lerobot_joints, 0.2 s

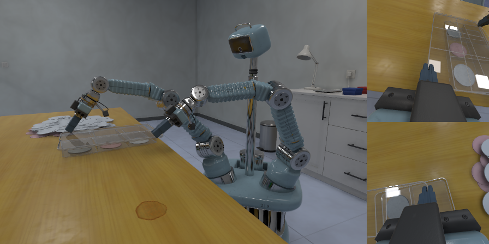R joints 25 21 -19 47 -10 62 2, 510 -693 67, 43 -43 -80, -71 -70 0, 2. L joints -50 38 13 76 -46 35 36, 479 -307 68, 57 -59 -57, -72 -70 0, 2. Torso joints 204. Camera 1266 93 296, -92 -34 -21, -34 94 -2
{"right_j1.pos": 24.5, "right_j2.pos": 20.8, "right_j3.pos": -18.7, "right_j4.pos": 46.9, "right_j5.pos": -9.6, "right_j6.pos": 62.4, "right_j7.pos": 2.1, "right_grip.pos": 2, "left_j1.pos": -49.8, "left_j2.pos": 37.9, "left_j3.pos": 12.8, "left_j4.pos": 76.4, "left_j5.pos": -46.4, "left_j6.pos": 34.7, "left_j7.pos": 35.9, "left_grip.pos": 2, "t1.pos": 204.0}

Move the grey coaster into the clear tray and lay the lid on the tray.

{"right_j1.pos": 31.3, "right_j2.pos": 21.7, "right_j3.pos": -16.8, "right_j4.pos": 43.5, "right_j5.pos": -4.1, "right_j6.pos": 63.2, "right_j7.pos": -5.5, "right_grip.pos": 0, "left_j1.pos": -56.9, "left_j2.pos": 39.8, "left_j3.pos": 9.7, "left_j4.pos": 74.8, "left_j5.pos": -48.9, "left_j6.pos": 37.3, "left_j7.pos": 43.4, "left_grip.pos": 0, "t1.pos": 204.2}
